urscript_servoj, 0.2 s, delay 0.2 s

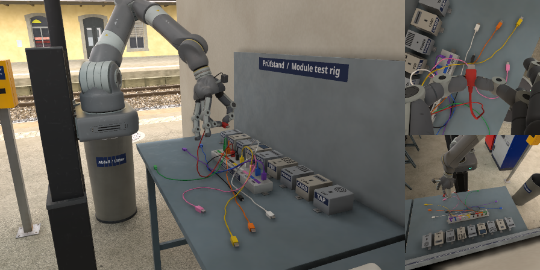R joints -64 48 -95 142 -102 -43 -82, 429 -185 270, 22 -36 -90, -95 -30 -11, 11, tips 0 -21 156, 30 94 176, 0 14 160, -30 95 176. Torso joints 908. Base. Camera -35 -1163 554, 35 89 -28, 93 -38 -3
servoj([-1.1116, 0.8463, -1.6501, 2.4730, -1.7718, -0.7454, -1.4396])
rq_move(237)
set_thumb([0.000, -0.021, 0.156])
set_index([0.030, 0.094, 0.176])
set_middle([0.000, 0.014, 0.160])
set_ring([-0.030, 0.095, 0.176])
set_torso([0.908])
set_base([0.000, 0.000, 0.0000])

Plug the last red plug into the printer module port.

servoj([-1.3723, 0.8242, -1.7178, 2.4343, -1.8394, -0.9434, -1.1379])
rq_move(255)
set_thumb([0.000, -0.001, 0.144])
set_index([0.030, 0.095, 0.177])
set_middle([0.000, -0.019, 0.135])
set_base([0.000, 0.000, -0.0001])
